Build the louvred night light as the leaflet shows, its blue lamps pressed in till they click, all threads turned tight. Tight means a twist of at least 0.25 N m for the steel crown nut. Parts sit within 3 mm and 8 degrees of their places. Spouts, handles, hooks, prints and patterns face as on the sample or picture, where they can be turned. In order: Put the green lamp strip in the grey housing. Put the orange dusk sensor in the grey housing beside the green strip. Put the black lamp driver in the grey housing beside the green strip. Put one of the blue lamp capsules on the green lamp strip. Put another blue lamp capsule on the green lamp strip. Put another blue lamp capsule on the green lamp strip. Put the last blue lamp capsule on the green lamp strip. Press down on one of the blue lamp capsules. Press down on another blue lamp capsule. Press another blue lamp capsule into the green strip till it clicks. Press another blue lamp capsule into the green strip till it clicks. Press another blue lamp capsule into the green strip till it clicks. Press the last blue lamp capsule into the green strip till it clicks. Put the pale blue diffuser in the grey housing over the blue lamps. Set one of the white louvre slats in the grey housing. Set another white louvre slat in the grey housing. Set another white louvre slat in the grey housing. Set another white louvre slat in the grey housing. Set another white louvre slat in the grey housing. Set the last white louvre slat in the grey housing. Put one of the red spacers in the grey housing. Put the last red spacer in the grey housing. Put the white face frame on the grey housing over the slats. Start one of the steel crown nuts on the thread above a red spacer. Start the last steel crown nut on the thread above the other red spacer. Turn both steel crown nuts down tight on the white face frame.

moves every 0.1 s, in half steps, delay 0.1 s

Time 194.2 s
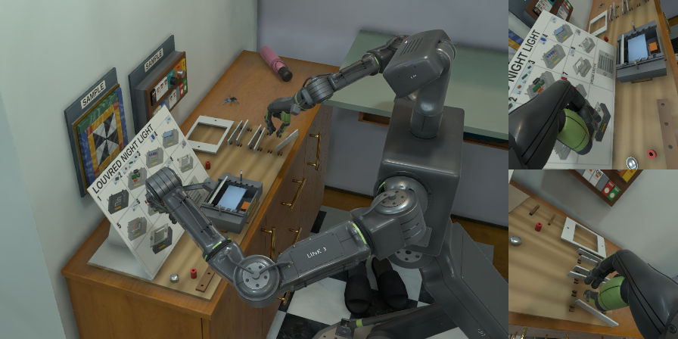C537 R521767654490599506416489553007t515536625i524558626m507558626r490541566l478539560e612707673 L452756537500600501518501402000t521456580i518454624m506456574r490460566l477461560e504729462

R541540567492506486500
R534532553493506489500
R523522536496504492500
R512510519
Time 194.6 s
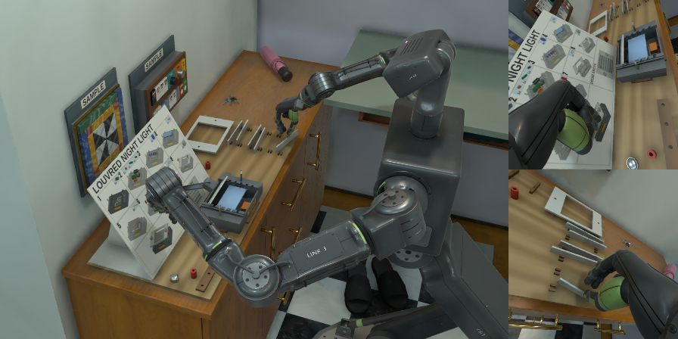C537 R529776667499600500418500557007t515536625i524558626m507558626r490541566l478539560e622710671 L452756537500600501518500402000t521456580i518454624m506456574r490460566l477461560e504729462

R506502507501502498500
hold
R501496498500500500500
hold
R501498498
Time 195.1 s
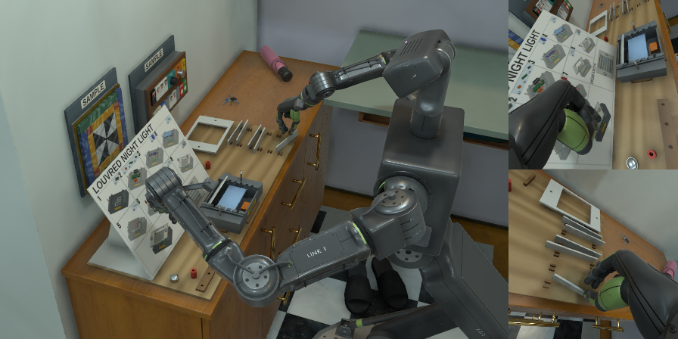C537 R530777669501600499418501558007t515536625i524558626m507558626r490541566l478539560e623710671 L452756537500600501518500402000t521456580i518454624m506456574r490460566l477461560e504729462

R501506496
R501520496
R501530498
R501530498
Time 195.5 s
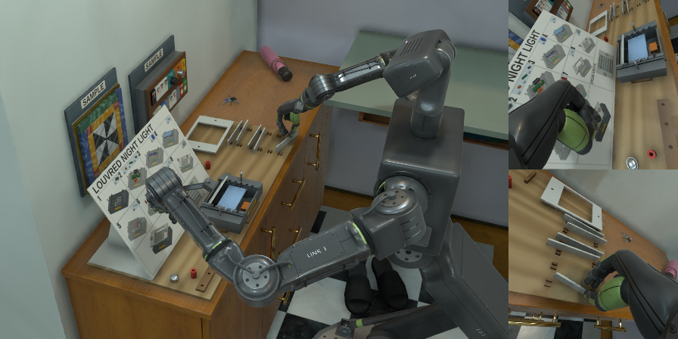C537 R530780669501600499418501558007t515536625i524558626m507558626r490541566l478539560e622710671 L452756537500600501518500402000t521456580i518454624m506456574r490460566l477461560e504729462

R503520499
R503508499
hold
hold
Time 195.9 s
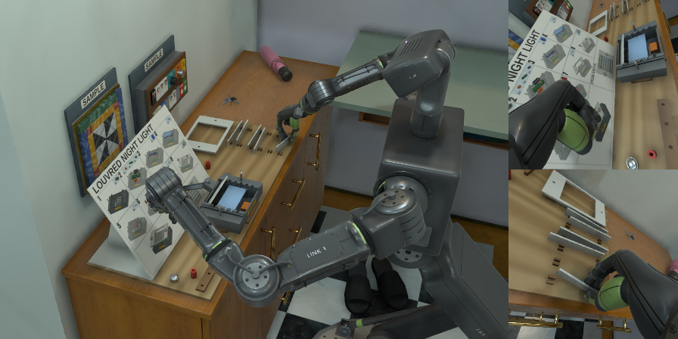C537 R530784669501600499418501558007t515536625i524558626m507558626r490541566l478539560e621710672 L452756537500600501518500402000t521456580i518454624m506456574r490460566l477461560e504729462

Rt500505500i500493500m500494500
hold
Rt500505500m500494500
Rt501505498i499495498m499498498
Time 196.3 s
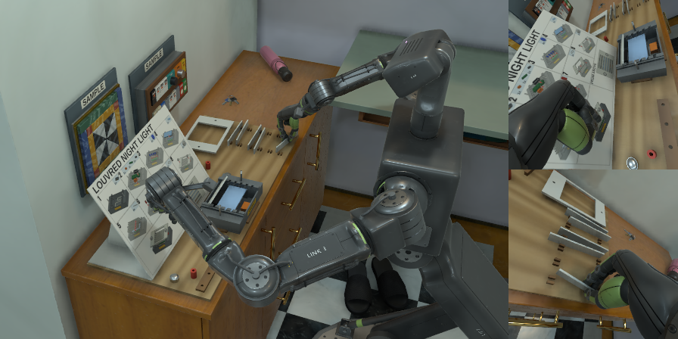C537 R530784669501600500418501558001t515538625i525554627m507554626r490541566l478539560e621710672 L452756537500600501518500402000t521456580i518454624m506456574r490460566l477461560e504729462

Rt502514495i498492497m499495497r500500498l501500498
Rt503522491i497489496m499492495r500500497
R501486498t503523490i497489495m499490494l501500497
R501468498i496488495m499489494r500500497
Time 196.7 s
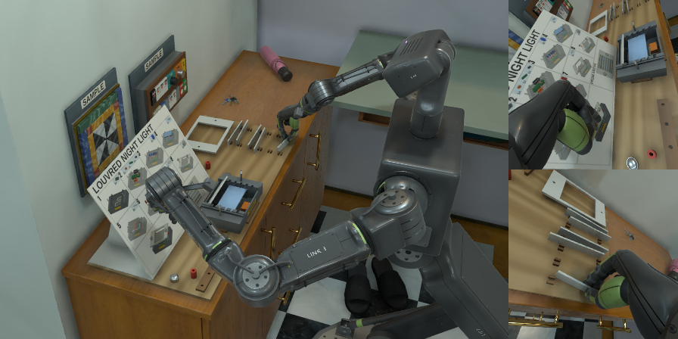C537 R530784669501600499418501558000t515539624i525552626m507554625r490541564l479539558e621710672 L452756537500600501518500402000t521456580i518454624m506456574r490460566l477461560e504729462

R501458498t503522491r500500497l501500497
R503460499
R501470498r500500497l500500498
R501484498l500500498
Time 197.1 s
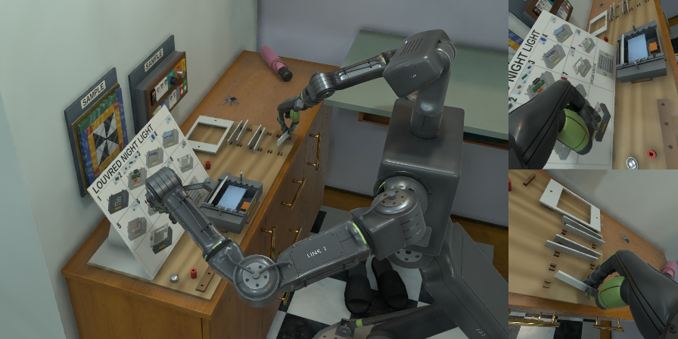C537 R530776669501600500418501558000t514540624i524552626m507554625r490540561l479539555e623710671 L452756537500600501518500402000t521456580i518454624m506456574r490460566l477461560e504729462

hold
Rr500501497l500501498
hold
hold
hold
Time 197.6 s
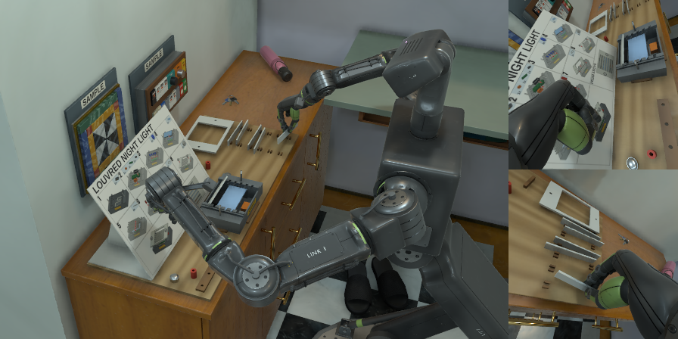C537 R530776669501600499418501558000t514540624i524552626m507554625r490541557l479540552e623710671 L452756537500600501518500402000t521456580i518454624m506456574r490460566l477461560e504729462

R500498496r500501499l500501499
R500498494
hold
Rr499501499l500501500
hold
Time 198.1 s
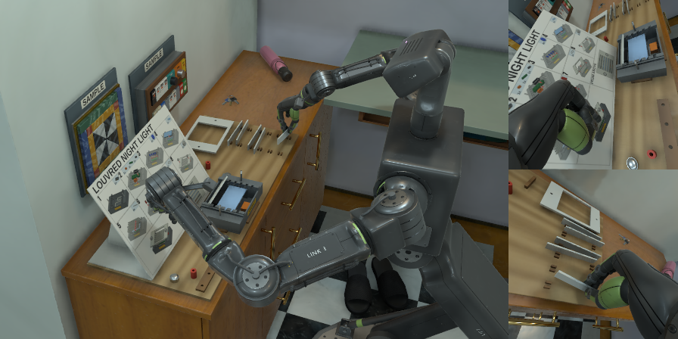C537 R530776669501600500418501558000t514540624i524552626m507554625r490542556l478542551e623710671 L452756537500600501518500402000t521456580i518454624m506456574r490460566l477461560e504729462

R499496497
R485488484503498503500
R466478466505496508500
R448468444507496511500
R436460431510494514500
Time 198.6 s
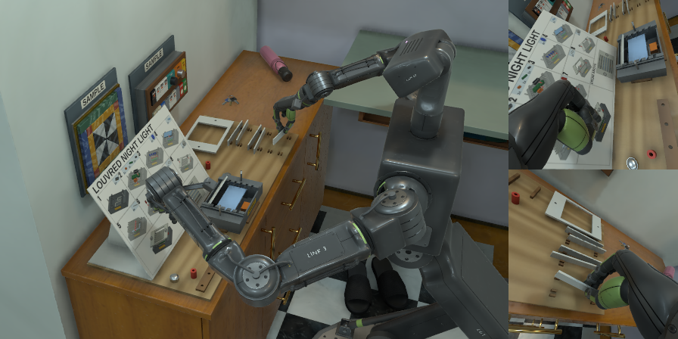C537 R523772663496600503417495556000t514540624i524552626m507554625r490543556l478542551e617709672 L452756537500600500518500402000t521456580i518454624m506456574r490460566l477461560e504729462

R428458424511494517500
R429462420511494517500
R433470415511494517500e406490495
R440478409511492517500e402492487
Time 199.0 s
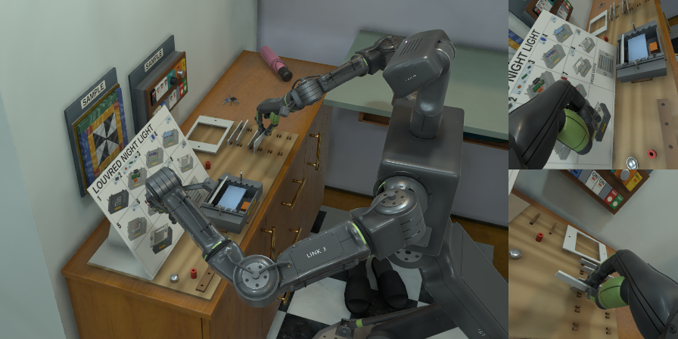C537 R509765649485598509416483552000t514540624i524552626m507554625r490543556l478542551e603708673 L452756537500600500518500402000t521456580i518454624m506456574r490460566l477461560e504729462

R444488404511492517500e395496478
R449496402509494516500e395504472
R452498399508494518500e394512463
R455502398508494518500e395516454
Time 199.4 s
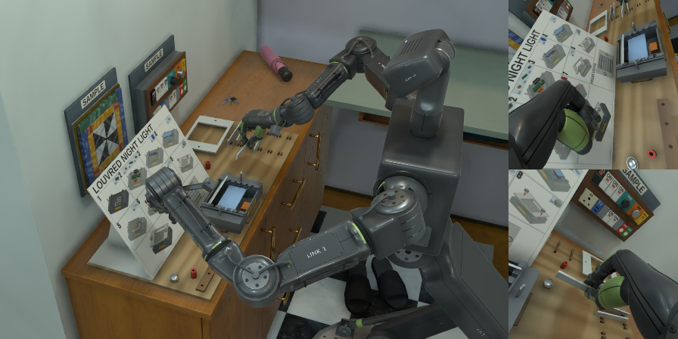C537 R497763629473595516417469546000t514540624i524552626m507554625r490543556l478542551e581707668 L452756537500600501518500402000t521456580i518454624m506456574r490460566l477461560e504729462

R462506396508492518500
R471514395509492516500
R478518394510494519500e408534427
R486522394508494518500e416534422
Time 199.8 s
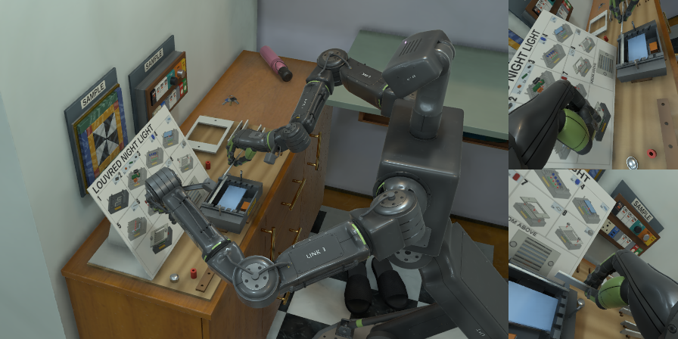C537 R488765607460590520419455539000t514540624i524552626m507554625r490543556l478542551e560712657 L452756537500600501518501402000t521456580i518454624m506456574r490460566l477461560e504729462

R490520407507494515500
R493518427507496511500
R496516460
R499514487501498503500
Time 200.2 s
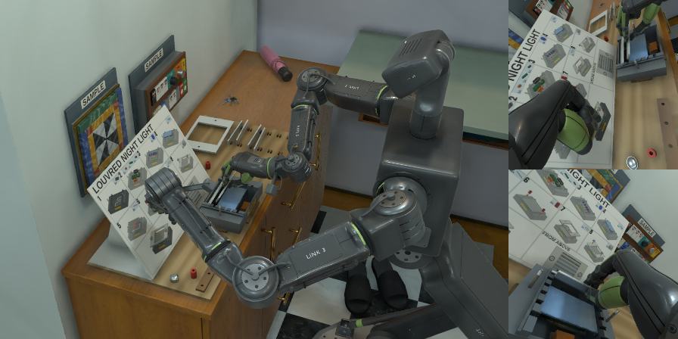C537 R485770589451584524423445533000t514540624i524552626m507554625r490543556l478542551e545719642 L452756536500600501518501402000t521456580i518454624m506456574r490460566l477461560e504729462

hold
R501502503
R501498503
hold
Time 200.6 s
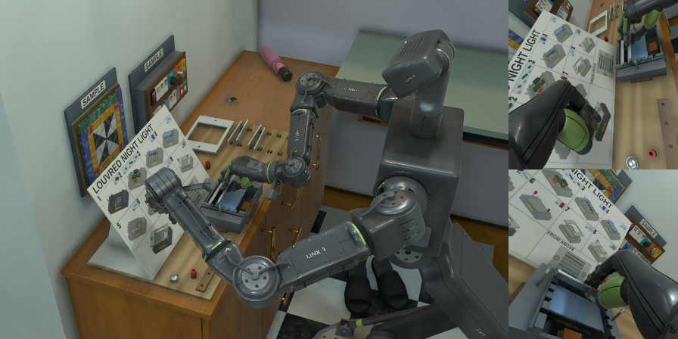C537 R484771589450583523423445532000t514540624i524552626m507554625r490543556l478542551e544721640 L452756537500600501518501402000t521456580i518454624m506456574r490460566l477461560e504729462

Ri498489496r500501500
hold
R503498503
hold
R503498503
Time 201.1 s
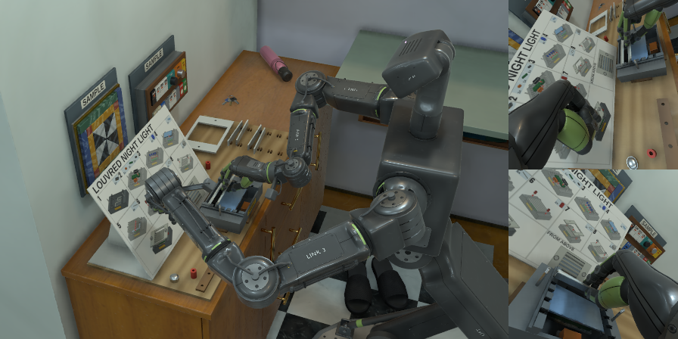C537 R484771589450584523423445532000t515540624i525552626m507554625r490543556l478542551e544721640 L452756536500600501518501402000t521456580i518454624m506456574r490460566l477461560e504729462

hold
hold
hold
R502498501499504502500
R501500503
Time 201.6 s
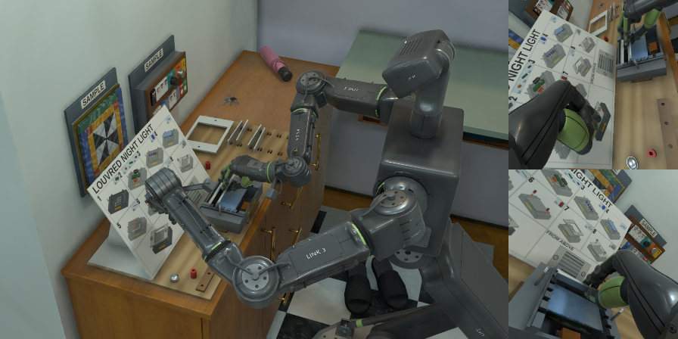C537 R484771589450583523423445533000t515540624i525552626m507554625r490543556l478542551e545721640 L452756537500600501518501402000t521456580i518454624m506456574r490460566l477461560e504729462

R497508503499504502500
R494512504
R496510500
R499502497497498501500
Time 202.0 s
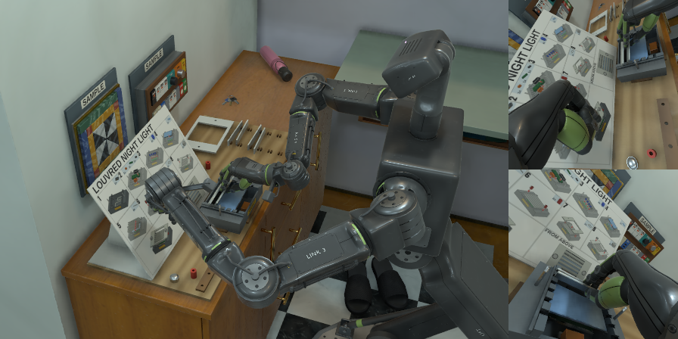C537 R483773590450583524425444535000t515540624i525552626m507554625r490543556l478542551e544723639 L452756537500600501518501402000t521456580i518454624m506456574r490460566l477461560e504729462

R501500498e501498503
R501502503495498502500e502494505
R500504504495496502500e505496508
R500502504495496502500
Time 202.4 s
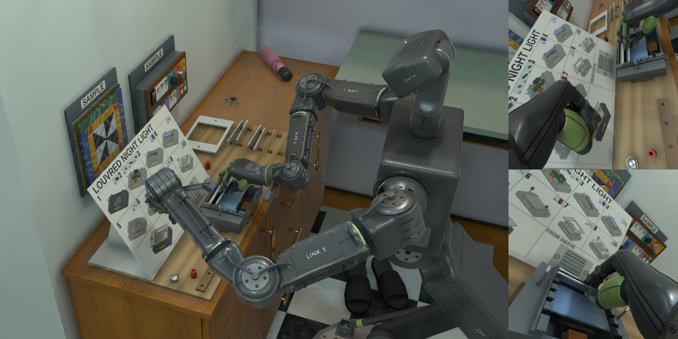C537 R483774590449583521425444535000t515540624i525552626m507554625r490543556l478542551e545723640 L452756537500600501518501402000t521456580i518454624m506456574r490460566l477461560e504729462

R501500503
hold
hold
Rt502511496i498495498m499494497
Rt500501500i500499500m500499500
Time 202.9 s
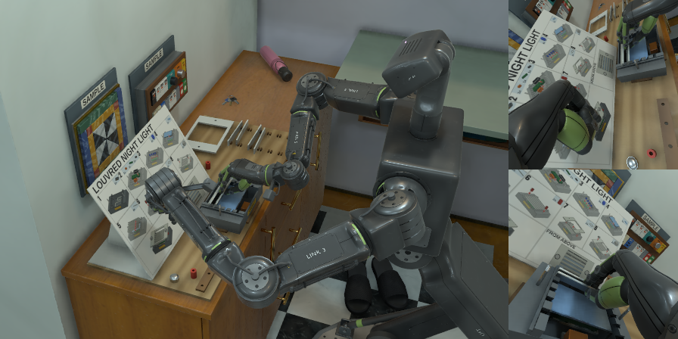C537 R483775590448583519425444535000t515540624i525552626m507554625r490543556l478542551e546723641 L452756537500600501518501402000t521456580i518454624m506456574r490460566l477461560e504729462

Rt500498500i500502500m500502500
Rt500496500i501506501m500504500
Rt500495499i500505498m500506499r500499502l500499501
Rt500495500i500512500m500504500r500498505l501498505
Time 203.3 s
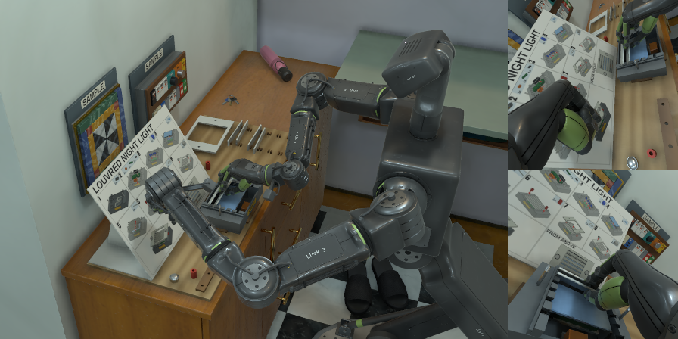C537 R483775590448583519425445535004t515536625i525553627m507557625r490543556l478542551e545723641 L452756537500600501518501402000t521456580i518454624m506456574r490460566l477461560e504729462

Rt500499500m499502500r500499504l500499503
Ri499503499r500497504l501499505
R506492500i499500500r500498504l501499504
R513480500498500499500i499499500
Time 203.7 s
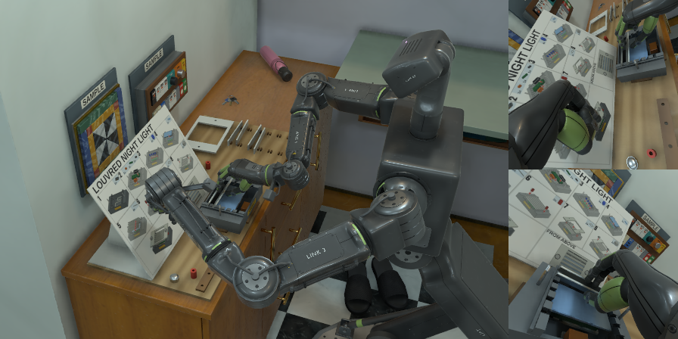C537 R483775590448583519425445535012t515534624i524561625m506560625r490540561l478540556e545723641 L452756536500600501518501402000t521456580i518454624m506456574r490460566l477461560e504729462

R516468519498500495500t501503500m500499500r500501504l500499502
R519462552496498488500t501509498i499496499m500496499r500501501l501500500
R521462581492496480500t500501500i500498500m500499500r500500502l500500501e567450576
R520460595491496478500t500498500r500500501e580440577
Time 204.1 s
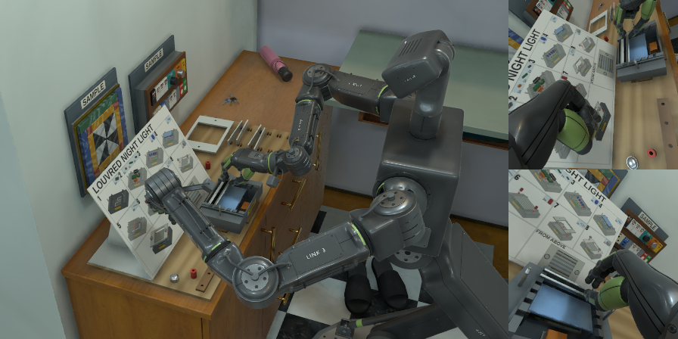C537 R486768596453587517421450536004t515539624i523558625m506558625r490540565l479539559e550719647 L452756536500600501518501402000t521456580i518454624m506456574r490460566l477461560e504729462

R520464601492498476500l500500501e590444574
R521472604492498476500e598456564 Le499502504
R521478604492496476500e596466551
R518486605492496476500e592474541
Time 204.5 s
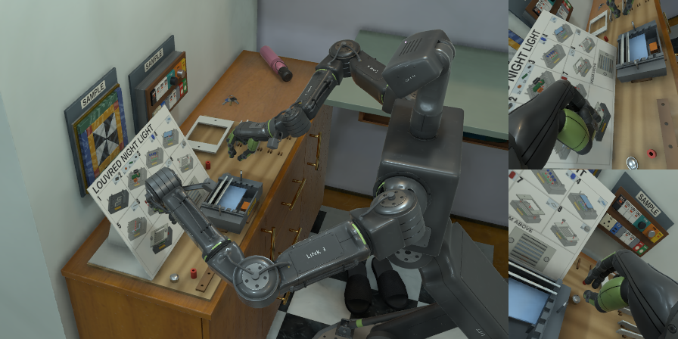C537 R491762618469595510413468537008t515535624i523558625m506558625r490540566l479539560e569708663 L452756537500600501518501402000t521456580i518454624m506456574r490460566l477461560e504730462

R518494605492498476500e581482530
R520498606492498476500e573490523
R520504606492496476500e560494516
R519516603493496474500e541494509
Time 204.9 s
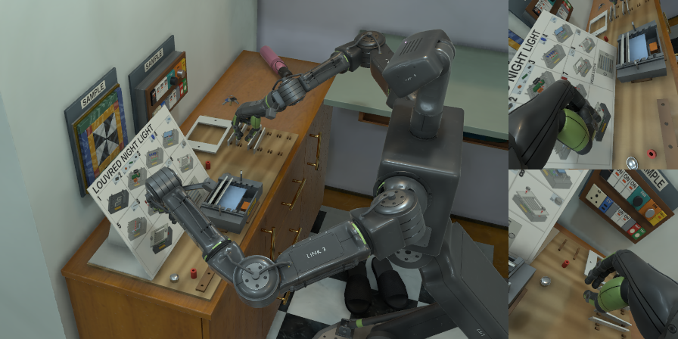C537 R496762640486599503408486536008t515535624i523558625m506558625r490540566l479539560e587703670 L452756537500600501518501402000t521456580i518454624m506456574r490460566l477461560e504729462

R519528599493496474500
R518540594494496476500
R518546588494498476500
R516546578495498479500
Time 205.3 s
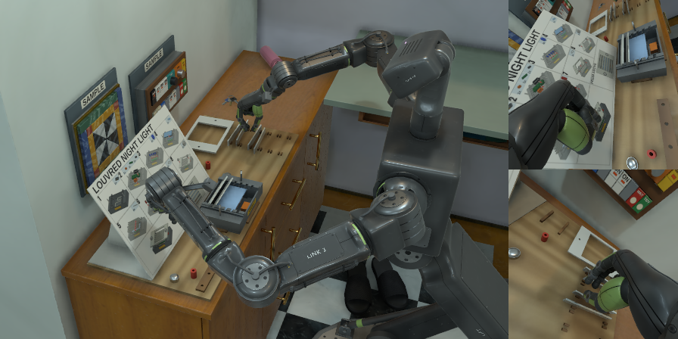C537 R500769661505600497406506534008t515535624i523558625m506559625r490540566l479539560e594704671 L452756537500600501518501402000t521456580i518454624m506456574r490460566l477461560e504730462

R511538562496496482500
R509526544499498487500
R505512526498500493500
R503502510
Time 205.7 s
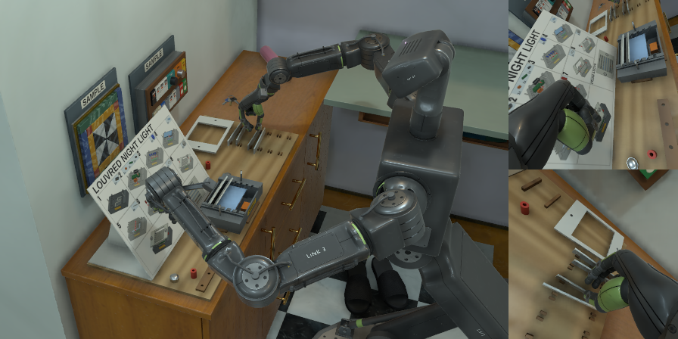C537 R503777674517598494407518533008t515535624i523558625m506559625r490540566l479539560e591706671 L452756537500600501518500402000t521456580i518454624m506456574r490460566l477461560e504730462

R503498499
hold
hold
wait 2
R501498496
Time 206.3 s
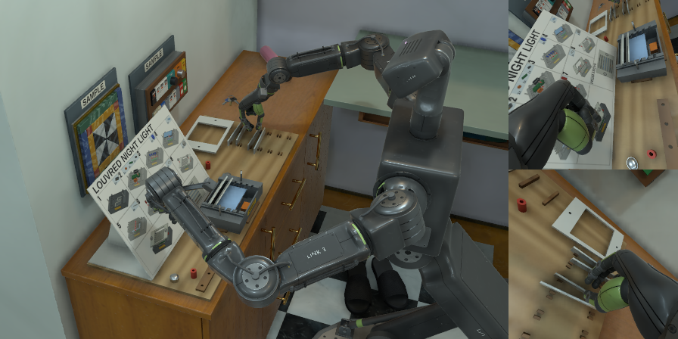C537 R503777674517598494407518533008t515535624i523558625m506559625r490540566l479539560e591706671 L452756537500600501518500402000t521456580i518454624m506456574r490460566l477461560e504730462

hold
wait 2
R501512496
R501528496e488502498
R501532498
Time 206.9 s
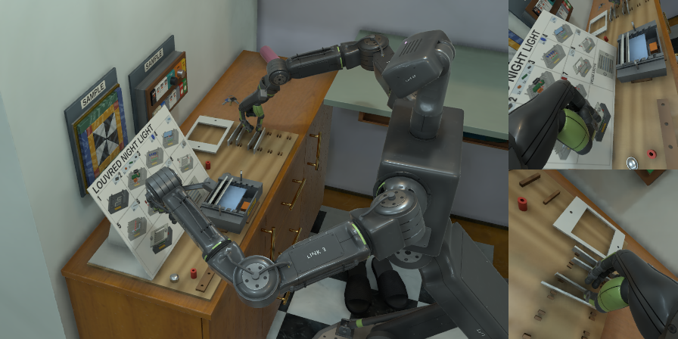C537 R503779674517598494407518533008t515535624i523558625m506559625r490540566l479539560e591706671 L452756537500600501518501402000t521456580i518454624m506456574r490460566l477461560e504730462

R500526500
R503516499
hold
hold
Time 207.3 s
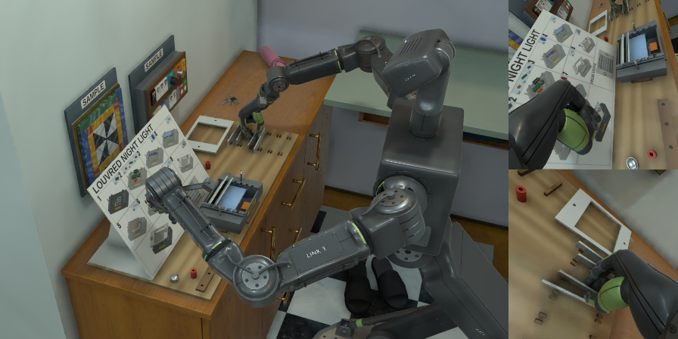C537 R503784674517598494407518533008t515535624i523558625m506559625r490540566l479539560e589707671 L452756537500600501518500402000t521456580i518454624m506456574r490460566l477461560e504729462

Rt500504500i500495500m500495500
hold
Rt500504500i500494500m500495500
Rt500501500
Rt501508497i499496498m500497498r500500499l500500499
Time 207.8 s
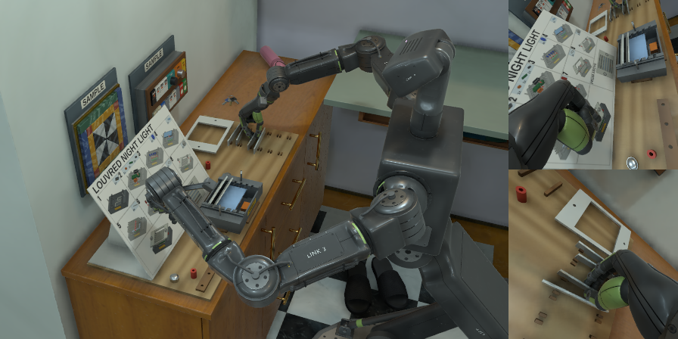C537 R503784674517598494407518533002t515537624i524554626m506555626r490540566l479539560e589707671 L452756537500600501518500402000t521456580i518454624m506456574r490460566l477461560e504729462

Rt502516494i498493496m500494496r500500497l501500497
R501494498t502522491i498491495m499492495
R501478498t502519492i498490496r500500497
R501460498m499491495r500500497l501500497
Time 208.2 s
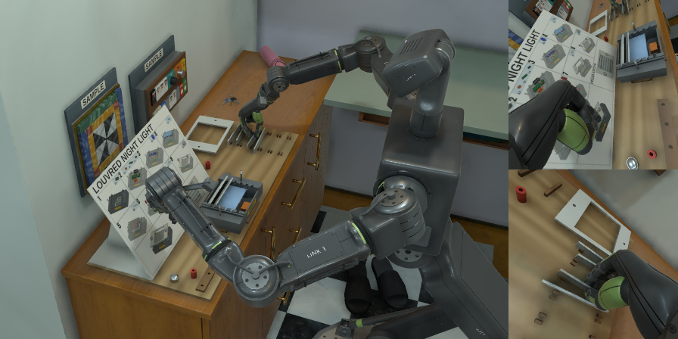C537 R503784674517598494407518533000t515540624i523553625m507554625r490540564l479539557e589707671 L452756537500600501518500402000t521456580i518454624m506456574r490460566l477461560e504729462

R503456499
R503462497i497489496r500500497
R501476498r500500497l500500498
hold
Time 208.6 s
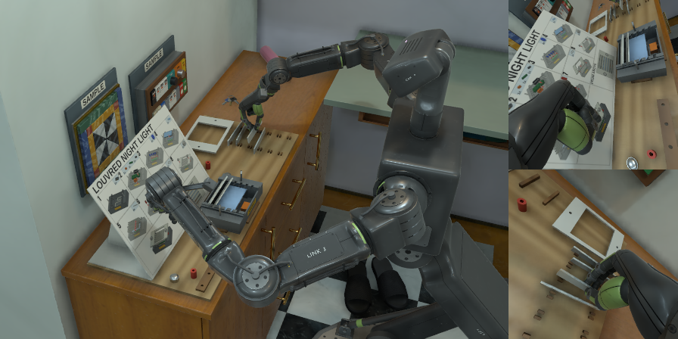C537 R503776674517598494407518533000t515540623i524553625m506554625r490540561l479539555e591705671 L452756537500600501518501402000t521456580i518454624m506456574r490460566l477461560e504729462

R501498498
Rm499491496r500501498l500501498
R501494496502500501500
R502476494502500505500
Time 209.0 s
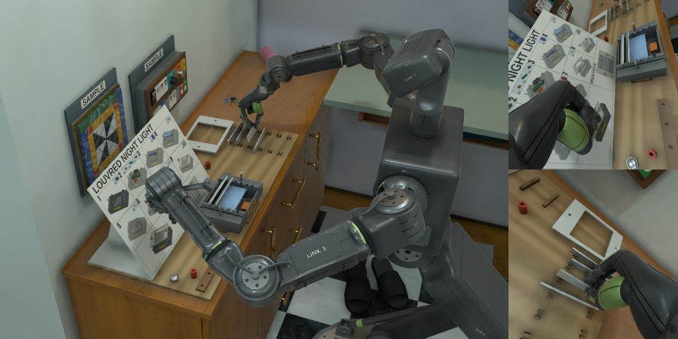C537 R503776674517598494407518533000t515540623i523553626m506554625r490540558l479540552e591705671 L452756537500600501518500402000t521456580i518454624m506456574r490460566l477461560e504729462

R500456487505500510500r500501499l500501499
R499442463506500517500
R497442435509500521500
R492460412509500522500r499502499l500501500
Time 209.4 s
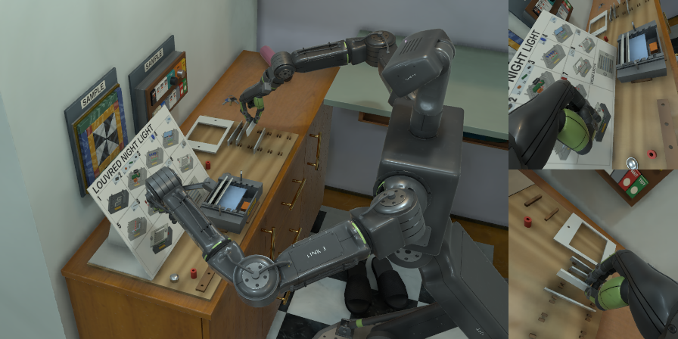C537 R502767669508600497406508533000t515540623i523553626m506554625r490541557l478541551e595704672 L452756537500600501518500402000t521456580i518454624m506456574r490460566l477461560e504729462

R488484400508500520500e490494498
R488496395508500520500e472494494
R488498395508500520500
R490500396506500519500
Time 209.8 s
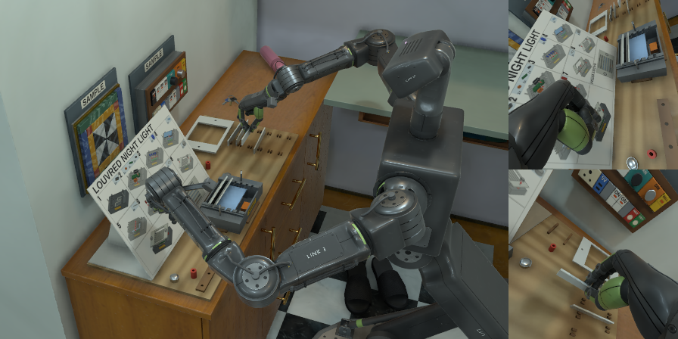C537 R499764648492600504406492533000t515540623i523553626m506554625r490543556l478542551e594703671 L452756537500600500518500402000t521456580i518454624m506456574r490460566l477461560e504730462

R488498395506500519500
R488498395506500519500
R488500395508500520500
R488500395508500520500e413510465
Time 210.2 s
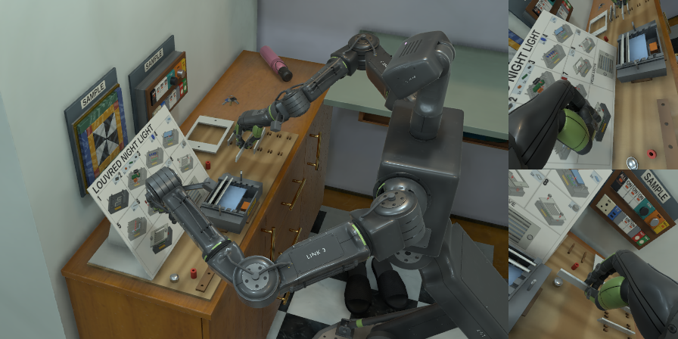C537 R495763624477597510409475532000t515540623i523553626m506554625r490543556l478542551e578706667 L452756537500600501518500402000t521456580i518454624m506456574r490460566l477461560e504730462

R488500395508500520500e407512457
R487498397508500520500e403520445
R489502398506500519500e404524432
R489500398506500519500
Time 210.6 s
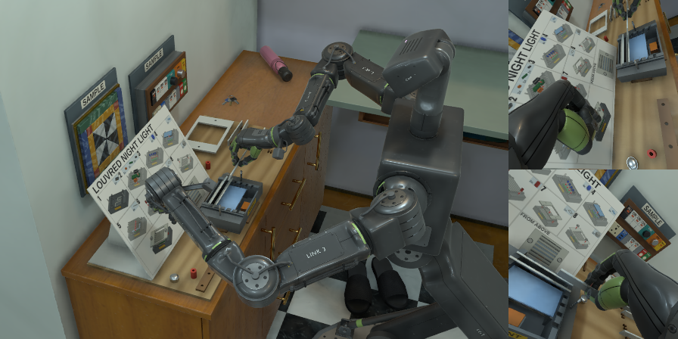C537 R492763605464592515413462530000t515540623i523553626m506554625r490543556l478542551e563708659 L452756537500600501518501402000t521456580i518454624m506456574r490460566l477461560e504729462

R491504405508500518500
R493522433506500517500
R498544465505500515500e467538456
R500540489
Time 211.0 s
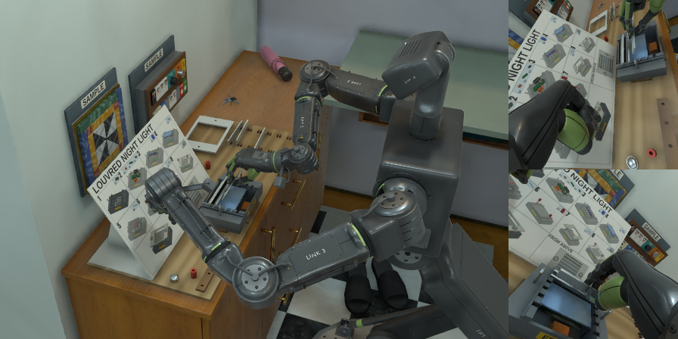C537 R489767588453586519419449528000t515540623i523553626m506554625r490543556l478542551e547715644 L452756536500600501518501402000t521456580i518454624m506456574r490460566l477461560e504730462

R500522500501500503500
R501510503
hold
hold
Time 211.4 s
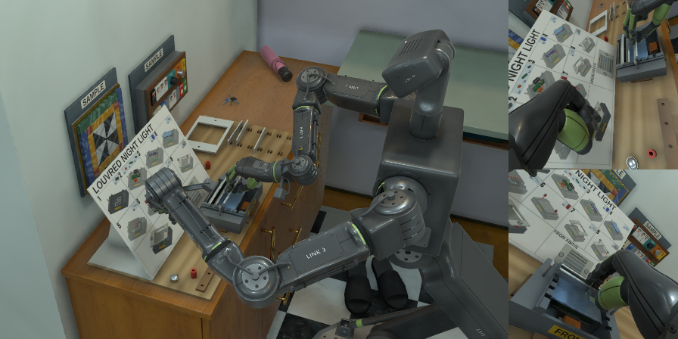C537 R488772587451585520420447528000t515540623i523553626m506554625r490543556l478542551e545719641 L452756537500600501518501402000t521456580i518454624m506456574r490460566l477461560e504730462

hold
hold
hold
R502498505
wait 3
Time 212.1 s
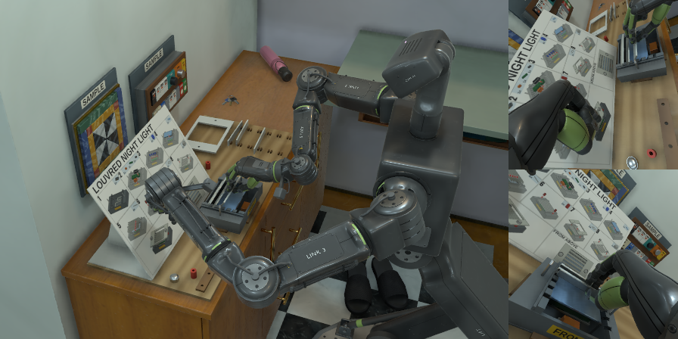C537 R488772588451585520420447528000t515540623i523553626m506554625r490543556l478542551e545719642 L452756537500600501518501402000t521456580i518454624m506456574r490460566l477461560e504730462

R502498501503500503500
R502500501
R497508501504500501500
R495514502t501517493i498489495
R496510500
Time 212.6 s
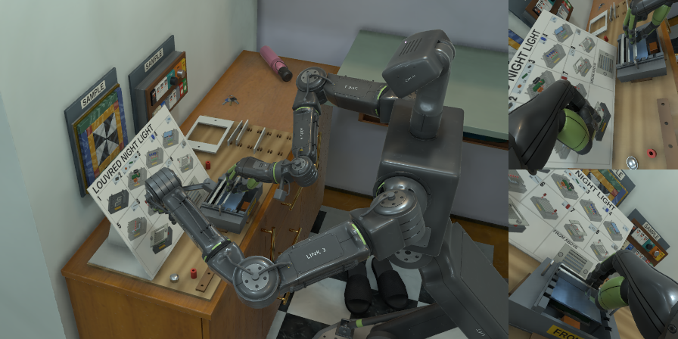C537 R488772588450584522420445526000t515540623i523553626m506554625r490543556l478542551e545719641 L452756537500600501518501402000t521456580i518454624m506456574r490460566l477461560e504730462

hold
R500500500497498501500
R502502501495496502500
R501502503493496502500
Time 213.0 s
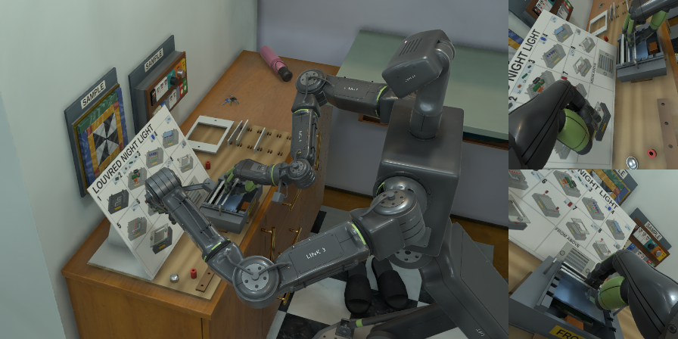C537 R487774588449584521420445526000t515540623i524553625m506553625r490543556l478542551e545721641 L452756537500600501518501402000t521456580i518454624m506456574r490460566l477461560e504730462

R500502504493496502500
hold
hold
hold
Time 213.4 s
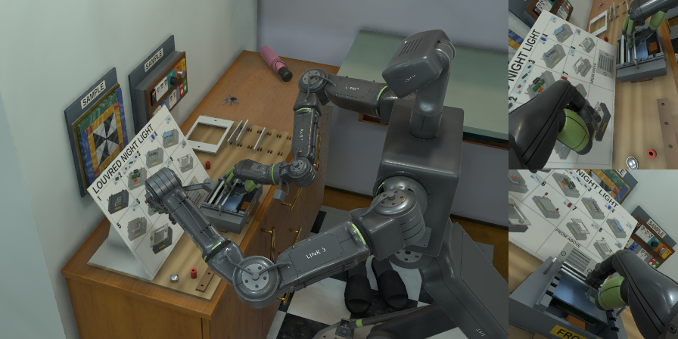C537 R487775588448584517420446526000t515540623i524553625m506553625r490543556l478542551e547721643 L452756537500600501518501402000t521456580i518454624m506456574r490460566l477461560e504730462

Rt501509497i499494498m500495498
Rt499500500i500499500m500499500
Rt500498500i500502500m500502500
Rt500497500i500504500m500504500
hold
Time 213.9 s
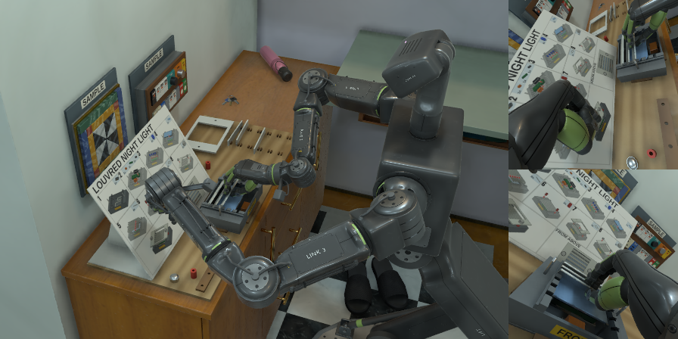C537 R487775588448584517420446526001t515538624i524554626m506554625r490543556l478542551e547721643 L452756537500600501518501402000t521456580i518454624m506456574r490460566l477461560e504730462

Ri500502500m500502500
Ri500502500m500502500r500499502l500499501
hold
R506492500t500499500i500502500r500499504l501498503
